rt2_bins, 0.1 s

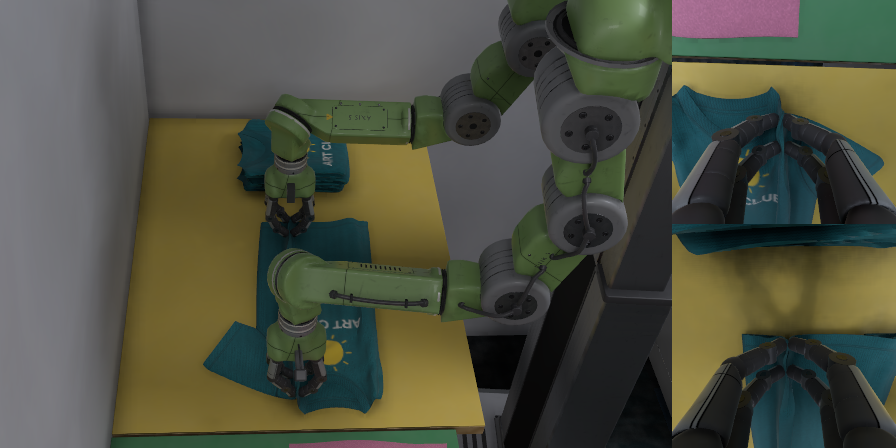R 440 -186 26, 0 0 -100, -100 -9 0, 0, tips 18 -3 146, 18 12 147, -18 10 147, -18 -6 147. L 411 182 26, 0 0 -100, 100 9 0, 0, tips 18 3 147, 18 -12 147, -18 -10 147, -18 7 147. Base. Camera 406 1102 1293, -3 -71 -70, -100 -1 6

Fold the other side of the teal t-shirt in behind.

0 126 128 132 128 128 128 255 128 128 128 128 128 128 128 128 128 128 128 128 126 127 132 128 128 128 255 128 128 128 128 128 128 128 128 128 128 128 128 128 128 128
